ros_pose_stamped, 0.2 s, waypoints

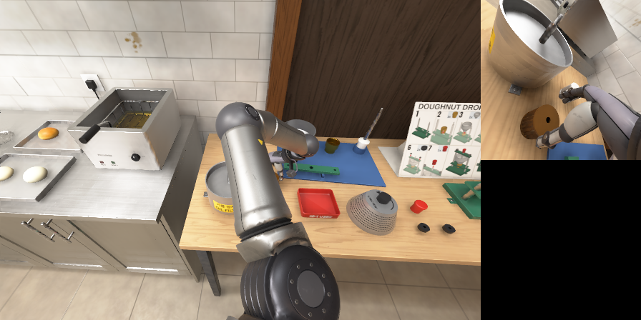R 237 -570 72, 0 1 -100, 100 -10 0, 76, tips 12 -5 104, 20 84 106, 6 83 105, -8 34 55. Base. Head -61 45. Camera 90 -74 647, 35 -62 -71, -87 -49 0
pose: {position: {x: 0.2373, y: -0.5701, z: 0.0718}, orientation: {x: -0.741, y: -0.672, z: -0.002, w: 0.003}}
gripper: {position: 0.0762}
thumb: {thumb_x: 0.0124, thumb_y: -0.0051, thumb_z: 0.1043}
index: {index_x: 0.0200, index_y: 0.0841, index_z: 0.1056}
middle: {middle_x: 0.0059, middle_y: 0.0833, middle_z: 0.1054}
ring: {ring_x: -0.0082, ring_y: 0.0340, ring_z: 0.0551}
base: {forward: 0.0000, left: 0.0000, turn_left: 0.000}
head: {pan: -1.059, tilt: 0.784}

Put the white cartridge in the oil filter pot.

pose: {position: {x: 0.2848, y: -0.5875, z: 0.0943}, orientation: {x: -0.723, y: -0.691, z: -0.002, w: 0.003}}
gripper: {position: 0.0761}
thumb: {thumb_x: 0.0127, thumb_y: -0.0045, thumb_z: 0.1043}
index: {index_x: 0.0200, index_y: 0.0833, index_z: 0.1056}
middle: {middle_x: 0.0058, middle_y: 0.0832, middle_z: 0.1054}
ring: {ring_x: -0.0082, ring_y: 0.0340, ring_z: 0.0549}
base: {forward: -0.0002, left: 0.0001, turn_left: 0.000}
